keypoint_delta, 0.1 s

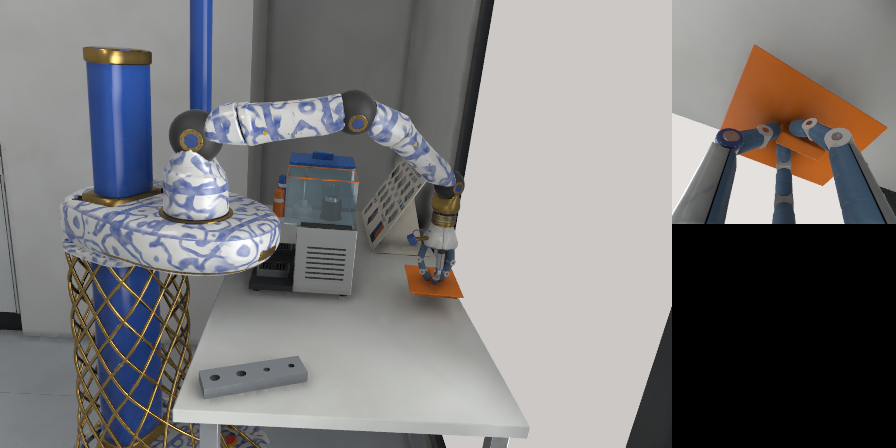R 306 549 1254, 0 100 0, 5 0 100, 14, tips 0 -13 146, 14 8 146, -14 8 146. Base. Camera 1349, 3 32 95, 100 -9 0

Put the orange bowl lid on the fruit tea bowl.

R485441506496501513502501484t500513493i481490488m519491489 B500500500
